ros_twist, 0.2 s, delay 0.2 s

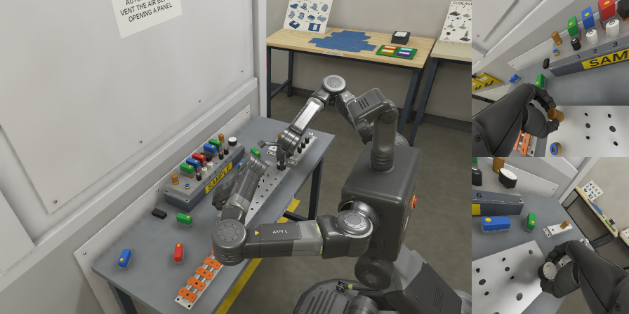R 442 -163 62, 1 0 -100, 51 -86 1, 36, tips 15 21 125, 24 72 126, 6 72 126, -10 43 56, -22 42 51. L 503 168 69, 0 0 -100, -85 -52 0, 20, tips 15 -29 124, 23 -65 125, 6 -63 125, -10 -40 65, -21 -39 59. Base. Camera -56 893 970, 46 -66 -60, -84 -53 -6

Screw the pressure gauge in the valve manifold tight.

right_twist: {linear: {x: -0.005, y: -0.006, z: 0.001}, angular: {x: -0.03, y: 0.04, z: 2.04}}
right_gripper: {position: 0.044}
right_thumb: {thumb_x: 0.001, thumb_y: -0.010, thumb_z: 0.001}
right_index: {index_x: 0.000, index_y: 0.011, index_z: 0.001}
right_middle: {middle_x: 0.000, middle_y: 0.012, middle_z: 0.002}
right_ring: {ring_x: 0.000, ring_y: 0.000, ring_z: 0.000}
right_little: {little_x: 0.000, little_y: 0.000, little_z: 0.000}
left_twist: {linear: {x: 0.002, y: -0.003, z: -0.002}, angular: {x: 0.00, y: 0.02, z: -1.51}}
left_gripper: {position: 0.002}
left_thumb: {thumb_x: -0.002, thumb_y: -0.015, thumb_z: -0.007}
left_index: {index_x: 0.001, index_y: 0.006, index_z: -0.002}
left_middle: {middle_x: 0.000, middle_y: 0.000, middle_z: 0.000}
left_ring: {ring_x: 0.000, ring_y: 0.000, ring_z: -0.012}
left_little: {little_x: -0.002, little_y: 0.000, little_z: -0.007}
cmd_vel: {linear: {x: 0.000, y: 0.000}, angular: {z: 0.00}}
